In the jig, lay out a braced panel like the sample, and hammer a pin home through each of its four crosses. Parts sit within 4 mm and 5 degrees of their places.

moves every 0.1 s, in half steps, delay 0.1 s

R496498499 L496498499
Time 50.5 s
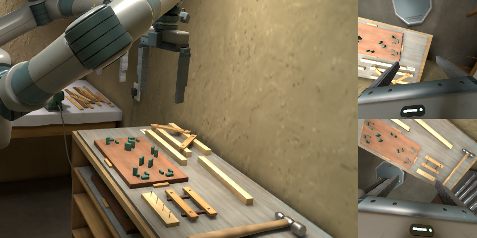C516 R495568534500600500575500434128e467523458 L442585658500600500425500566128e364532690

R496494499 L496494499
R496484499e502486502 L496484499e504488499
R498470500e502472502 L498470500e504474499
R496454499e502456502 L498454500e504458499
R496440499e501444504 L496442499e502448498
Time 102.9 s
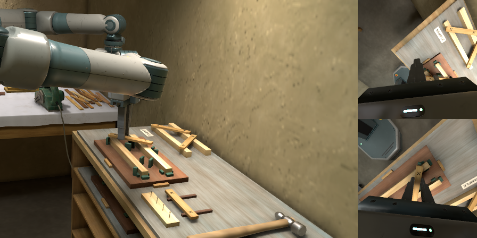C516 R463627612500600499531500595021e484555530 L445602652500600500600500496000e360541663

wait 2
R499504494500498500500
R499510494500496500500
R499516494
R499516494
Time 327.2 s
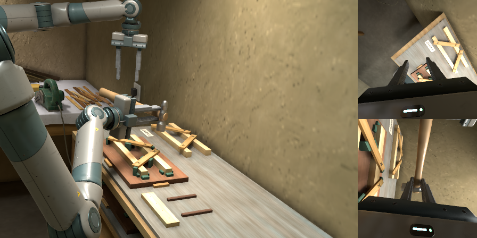C516 R492597597565506576509400500024e455631470 L457587667500600500600500495060e373534660

hold
hold
hold
hold
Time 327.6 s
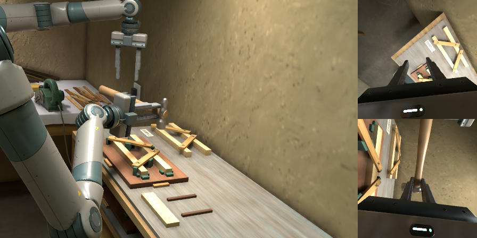C516 R492595597565505576509400499024e456630471 L457587667500600500600500495060e373534660

hold
R510356510519500484500
R516262519530500475500e564446593
R506378509517500487500e532474548
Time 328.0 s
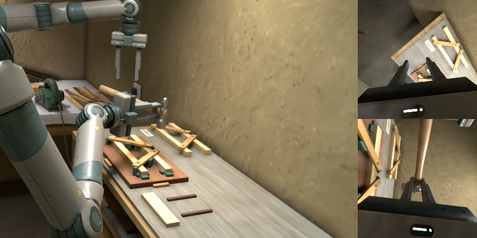C516 R492592598565503576507400498024e456630472 L457587666500600500600500495060e373534660

R487612488486500512500e472522460
R472820467462500532500e416562391
R467868457457500536500e409560386
R481664474481500516500e461524448
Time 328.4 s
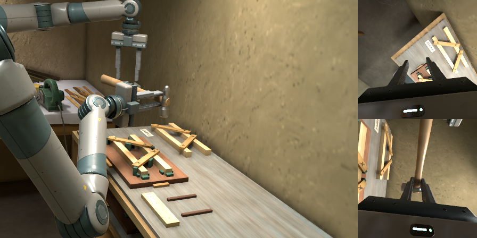C516 R492593599565504576508400498024e456630472 L457587667500600500600500495060e373534660

R503396502513500489500e527484531
R524212522531502478500e578446600
R530128531544500465500e597426633
R510324510523500482500e543466560
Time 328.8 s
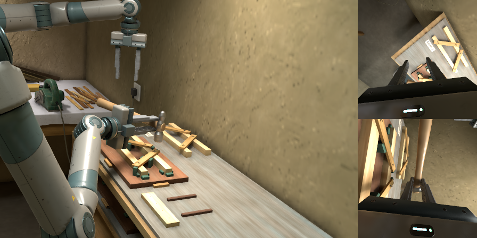C516 R491599597565506576509400501024e455631470 L457587666500600500600500495060e373534660

R486590482491500509500e471522462
R468810462466500530500e417562392
R465864456457500536500e411558387
R482662477481500516500e462524451
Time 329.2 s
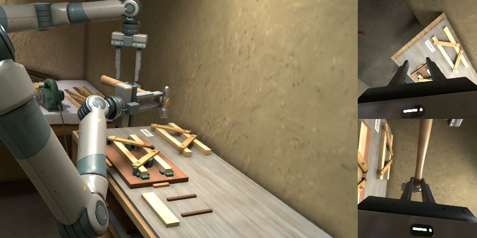C516 R492593598565503576507400498024e456630472 L457587667500600500600500495060e373534661

R505396503513500489500e527484531
R524212522532502476500e577448599
R531128532546500464500e596426630
R510324510523500482500e543466560
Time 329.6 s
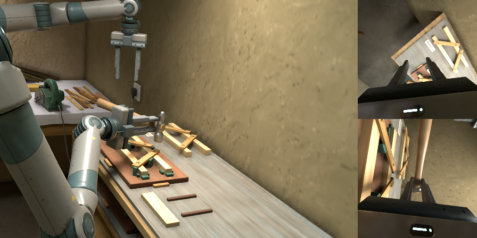C516 R491599597565506576509400501024e455631470 L457587667500600500600500495060e373534660

R486590482491500509500e471522462
R468810462466500530500e417562392
R465864456459500537500e409558386
R483662476481500516500e460524449
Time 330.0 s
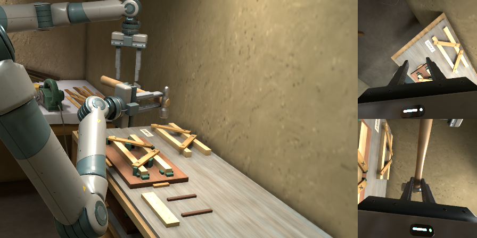C516 R492593598565503576507400498024e456630472 L457587667500600500600500495060e373534660

R505396503511500491500e527484531
R525214523532502476500e578448600
R531128532544500465500
R510324510523500482500
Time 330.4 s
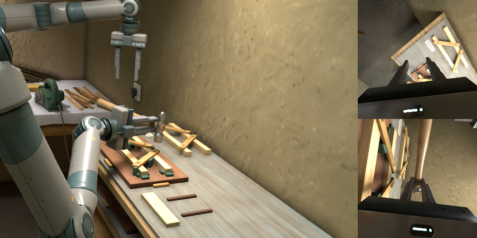C516 R491599597565506576508400500024e454631470 L457587666500600500600500495060e373534660

R484588481491500509500e471522462
R468808462466500530500e416560391
R464862457458500534500e411556387
R482662477481500516500e462522451
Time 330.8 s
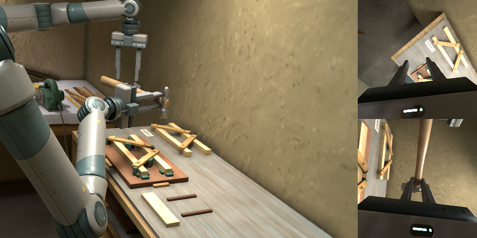C516 R492593598565502576507400498024e455630471 L457587667500600500600500495060e373534660

R505398503511500491500e527484531
R525214520531502478500e580450599
R531128532546500464500e596428630
R510324510523500482500e543468557
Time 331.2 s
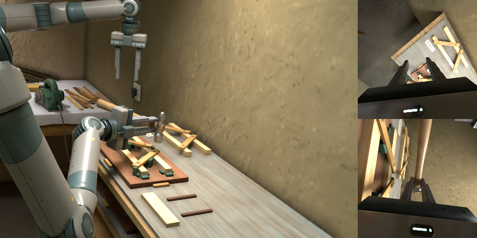C516 R491599597565505576508400500024e454631469 L457587667500600500600500495060e373534660

R486590482493500507500e471522462
R468808462466500530500e417560392
R464862457457500536500
R482662477481500516500
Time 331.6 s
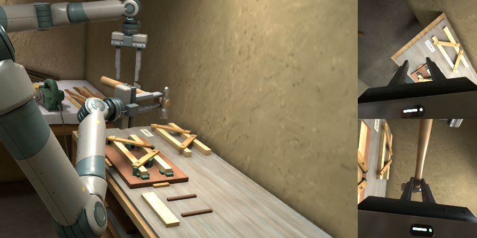C516 R492594598565502576506400497024e455631471 L457587667500600500600500495060e373534660

R505396503511500491500e525484530
R525214523532502476500e579448596
R531128532544500465500e600428628
R510324510523500482500e545466557
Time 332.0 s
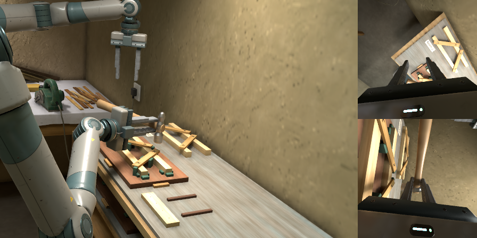C516 R491599597565505576507400500024e454632469 L457587667500600500600500495060e373534660

R486590482491500509500e473522461
R468808462466500530500e417560392
R464862457459500537500e410558389
R482662477481500516500e460524449
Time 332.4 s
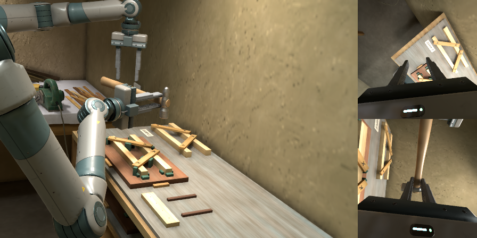C516 R492594598565502576506400497024e455631471 L457587667500600500600500495060e373534660

R505396503511500491500e525484530
R524214522532500476500e578450597
R530130531546500464500e597430629
R510326510523500482500
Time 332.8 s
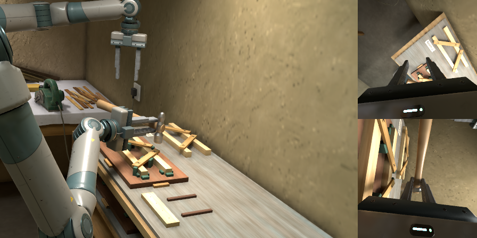C516 R491600597565505576507400500024e454632469 L457587667500600500600500495060e373534660

R486590482491500509500
R470808464466500530500e416558394
R465862456457500536500e411554387
R483662476481500516500e463522449
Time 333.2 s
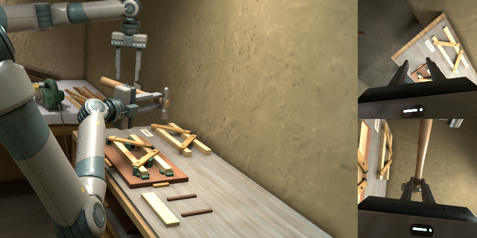C516 R492594598565501576505400497024e455631471 L457587667500600500600500495060e373534661

R503420500507500493500e521488522
R511354508514502490500e542478547
R510360510e535480544
hold
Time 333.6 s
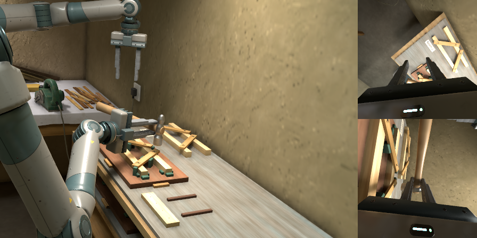C516 R490605597565507576509400502024e452632467 L457587667500600500600500495060e373534660

hold
hold
R500490497503500500500
hold
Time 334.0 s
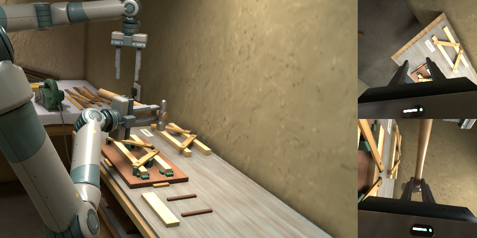C516 R491597597565503576506400499024e454631469 L457587666500600500600500495060e373534660

hold
hold
R498496496
R500472497504500498500
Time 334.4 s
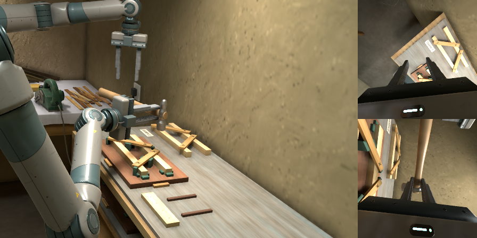C516 R491596597565503576506400498024e454631470 L457587667500600500600500495060e373534660

R509358511519500484500
R516266519530500475500
R506390509514500488500e530478541
R485616487486500512500e473522459
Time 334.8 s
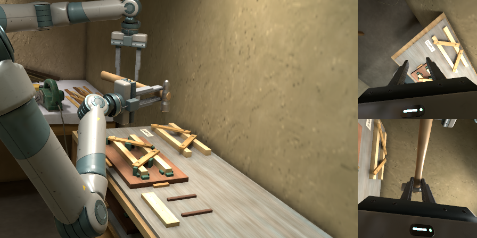C516 R493575599565491575498401489024e458628476 L457587667500600500600500495060e373534660

R470820466462500532500e421556390
R464866457459500537500e411556387
R481662474481500516500
R503396502513500489500
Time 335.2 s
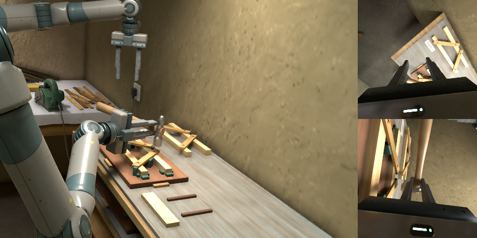C516 R489615596565511576511401505025e451633466 L457587666500600500600500495060e373534660

R524214522532500476500e579450596
R531130532544500465500e599430630
R513326509522500483500e549466559
R486590482491500509500e472520463
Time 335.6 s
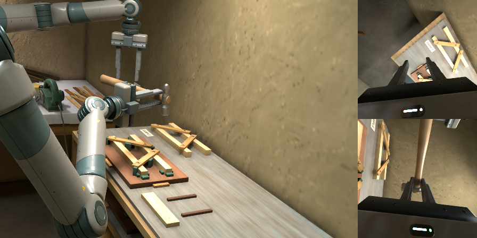C516 R493577600565492576499400491024e458629475 L457587667500600500600500495060e373534660

R468808462466500530500e416558394
R464862457459500537500e410556389
R482662477481500516500e462522451
R507398505511500491500e527484531
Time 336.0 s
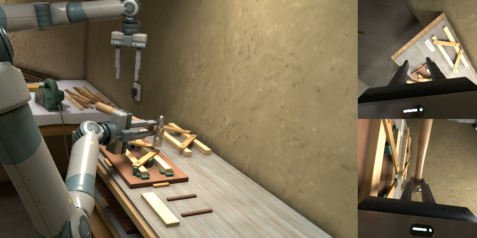C516 R489615596564511576511401505025e450633466 L457587666500600500600500495060e373534660

R525214523531502478500e578450597
R531130532544500465500e596430630
R511324508523500482500e544468559
R486590482491500509500e472520463
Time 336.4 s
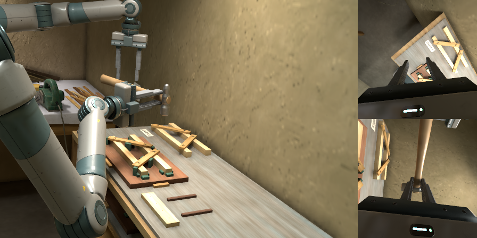C516 R493578600565493576499400491024e458629475 L457587667500600500600500495060e373534660

R468808462466500530500e416558394
R464862457457500536500e410556389
R482662477481500516500e462522451
R505398503511500491500e527484531
